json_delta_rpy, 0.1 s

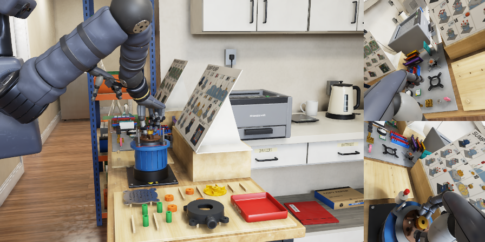R 474 -81 173, 3 2 -100, 88 48 3, 30, tips 16 24 125, 24 69 126, 6 69 125, -10 41 66, -21 39 59. L 471 305 240, 0 0 -100, -100 0 0, 96, tips 15 12 123, 21 -106 124, 4 -106 125, -13 -107 122, -28 -104 102. Base. Camera -62 -1149 446, 52 83 -20, 85 -53 -1

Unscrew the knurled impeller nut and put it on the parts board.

{"right": {"position": {"x": -0.4, "y": 0.0, "z": -0.2}, "rotation": {"roll": 0.1, "pitch": 0.0, "yaw": -11.7}, "grip": 0.32}}
